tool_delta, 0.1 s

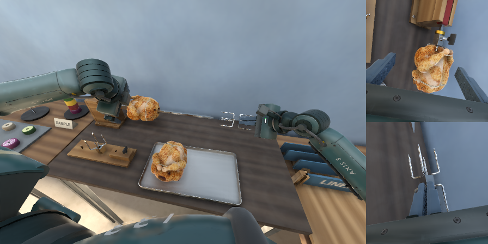R 235 362 411, -43 58 69, 16 -71 69, 3. L -220 291 415, -16 78 61, 18 -59 79, 108. Base. Camera 476, 0 67 75, 100 0 0

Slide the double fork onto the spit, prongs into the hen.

R540498503501501499497 L500500500 B500500500
